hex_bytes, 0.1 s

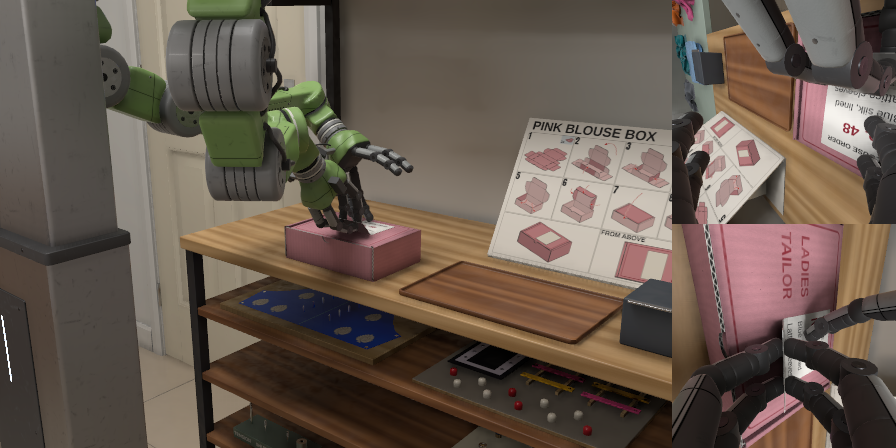R 16 392 1384, 42 77 48, 50 -64 58, 0, tips 18 -6 146, 18 7 145, -18 6 146, -18 -6 146. L 84 347 1419, 57 65 -50, -49 76 42, 126, tips 19 73 147, 18 -74 146, -18 -74 146, -18 74 146. Base. Camera 1266, 0 28 96, 100 1 0

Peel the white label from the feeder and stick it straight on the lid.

8027FF7FA800800800FFF80080080080080080080080F807800800800805831826800800800000800800800800800800800800800800800800800800800
